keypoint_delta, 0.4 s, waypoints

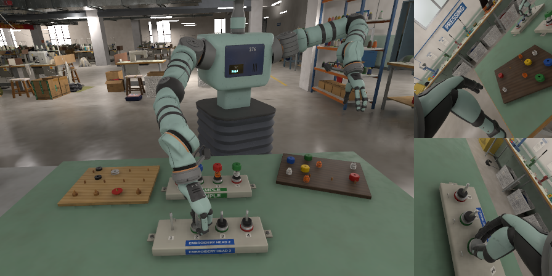R -34 414 479, -13 97 18, 49 22 -84, 15, tips 12 23 104, 20 49 105, 6 52 104. L 521 251 897, 0 100 0, -1 0 100, 81, tips 13 10 103, 18 -89 104, 3 -90 105. Base. Camera 457, -1 37 93, 100 3 0

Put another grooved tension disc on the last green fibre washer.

R500490500486493524514505475t501488501i500518500m500516501
